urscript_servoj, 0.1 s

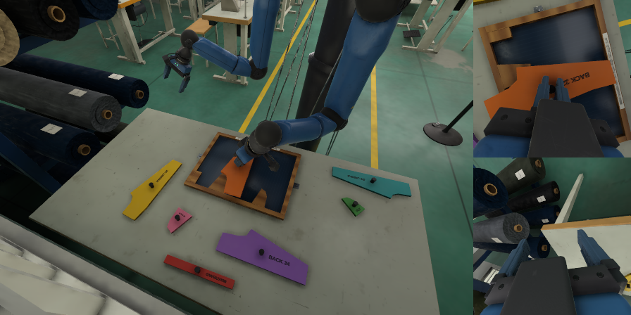R joints 30 -4 126 0 -92 125, 437 -422 128, 43 -25 -87, -33 85 -41, 94. L joints 2 -7 119 27 -103 -73, 408 125 74, 13 -44 -89, -98 -18 -5, 15. Torso joints 706. Base. Camera 680 545 684, -34 -55 -76, -85 53 -1
servoj([0.5219, -0.0712, 2.1965, -0.0035, -1.6045, 2.1790]) # right
rq_move(0) # right
servoj([0.0280, -0.1229, 2.0835, 0.4774, -1.8059, -1.2770]) # left
rq_move(215) # left
set_torso([0.706])
set_base([0.000, 0.000, 0.0000])

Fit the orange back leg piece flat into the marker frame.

servoj([0.0116, -0.1306, 2.0502, 0.4788, -1.7832, -1.3243]) # left
rq_move(255) # left
set_base([0.000, 0.000, -0.0002])
